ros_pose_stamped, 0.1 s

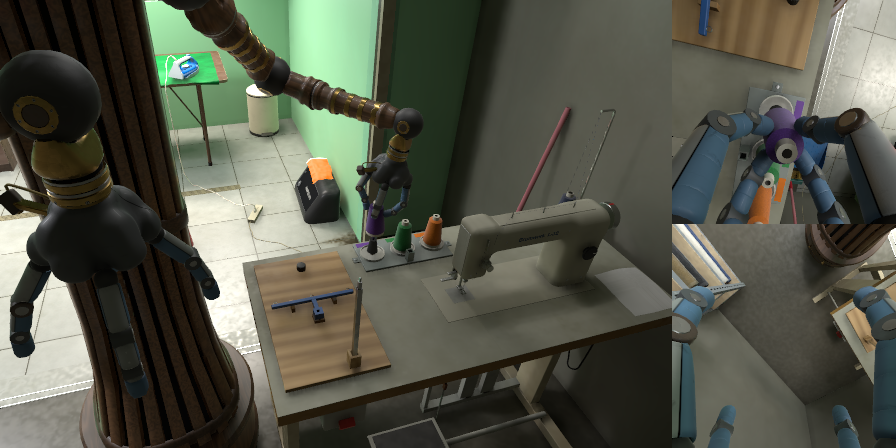R 679 -2 553, 0 0 -100, 0 100 0, 195, tips 0 -110 179, 109 0 179, 0 109 179, -109 0 179. L 162 701 186, -9 -20 -98, -66 -72 21, 40, tips 0 30 178, 30 0 179, 0 -30 178, -28 -1 179. Base. Camera 1165 37 1010, -71 37 -60, 45 89 3
right_pose: {position: {x: 0.6789, y: -0.0025, z: 0.5526}, orientation: {x: 0.000, y: -1.000, z: 0.001, w: 0.001}}
right_gripper: {position: 0.1954}
right_thumb: {thumb_x: 0.0000, thumb_y: -0.1096, thumb_z: 0.1789}
right_index: {index_x: 0.1094, index_y: 0.0000, index_z: 0.1790}
right_middle: {middle_x: 0.0000, middle_y: 0.1094, middle_z: 0.1790}
right_ring: {ring_x: -0.1094, ring_y: 0.0000, ring_z: 0.1790}
left_pose: {position: {x: 0.1622, y: 0.7012, z: 0.1865}, orientation: {x: 0.929, y: -0.355, z: -0.008, w: 0.108}}
left_gripper: {position: 0.0402}
left_thumb: {thumb_x: 0.0000, thumb_y: 0.0297, thumb_z: 0.1781}
left_index: {index_x: 0.0298, index_y: 0.0001, index_z: 0.1786}
left_middle: {middle_x: 0.0005, middle_y: -0.0301, middle_z: 0.1779}
left_ring: {ring_x: -0.0285, ring_y: -0.0008, ring_z: 0.1789}
base: {forward: 0.0000, left: 0.0000, turn_left: 0.000}

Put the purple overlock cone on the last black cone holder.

right_pose: {position: {x: 0.6784, y: -0.0024, z: 0.5529}, orientation: {x: 0.000, y: -1.000, z: 0.001, w: 0.000}}
left_pose: {position: {x: 0.1618, y: 0.7003, z: 0.1825}, orientation: {x: 0.928, y: -0.354, z: -0.013, w: 0.110}}
left_gripper: {position: 0.0256}
left_thumb: {thumb_x: 0.0000, thumb_y: 0.0166, thumb_z: 0.1720}
left_index: {index_x: 0.0086, index_y: 0.0004, index_z: 0.1681}
left_middle: {middle_x: -0.0005, middle_y: -0.0111, middle_z: 0.1689}
left_ring: {ring_x: -0.0075, ring_y: 0.0012, ring_z: 0.1689}
base: {forward: 0.0000, left: -0.0001, turn_left: 0.000}
